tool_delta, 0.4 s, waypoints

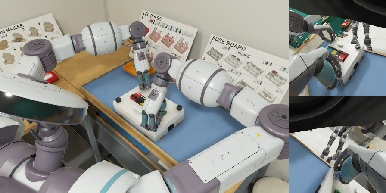R 1 730 676, 0 100 0, -63 0 -77, 14, tips 22 41 152, 34 76 153, 8 74 153. L -56 728 959, 0 100 1, -29 -1 96, 37, tips 22 -29 153, 34 -87 155, 9 -86 155. Camera 824, -4 65 76, 100 6 0

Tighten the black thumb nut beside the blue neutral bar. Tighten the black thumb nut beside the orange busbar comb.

R501501498500500535486t503528490i498487496m500486494 L501500500500500500501t500500500i500500500m500500500
